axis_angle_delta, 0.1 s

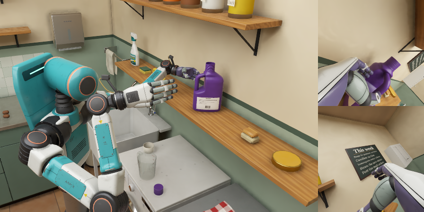R 435 -14 841, 52 85 -8, 79 -44 43, 93, tips 15 -10 122, 21 103 119, 4 105 123, -13 105 119, -28 101 98. L 449 676 634, 55 -83 -9, -84 -55 0, 50, tips 15 -15 122, 21 -80 123, 4 -80 123, -12 -81 120, -27 -81 106. Camera 665 -872 1202, -24 86 -44, 96 27 0

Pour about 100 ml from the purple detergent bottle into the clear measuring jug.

right position: 0.0 0.0 0.0
left position: 0.5 -0.2 -0.3; rotation: 0.82 -0.26 -0.50 0.3; gripper: 5.0; thumb: 0.0 0.0 0.0; index: 0.0 0.0 0.0; middle: 0.0 0.0 0.0; ring: 0.0 -0.1 0.0; little: 0.0 0.1 0.1
